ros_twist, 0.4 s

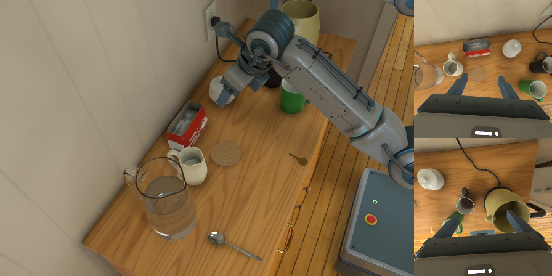R 689 -76 1055, 0 0 -100, 0 -100 0, 110. L 667 322 1062, 42 -11 -90, -24 -97 0, 71. Camera 416 841 1612, 34 -52 -78, -89 -46 -8

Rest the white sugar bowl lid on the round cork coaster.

right_twist: {linear: {x: -0.001, y: 0.000, z: 0.000}, angular: {x: 0.00, y: 0.00, z: 0.00}}
right_gripper: {position: 0.110}
left_twist: {linear: {x: 0.115, y: -0.169, z: -0.089}, angular: {x: 0.07, y: 0.26, z: 0.00}}
left_gripper: {position: 0.044}
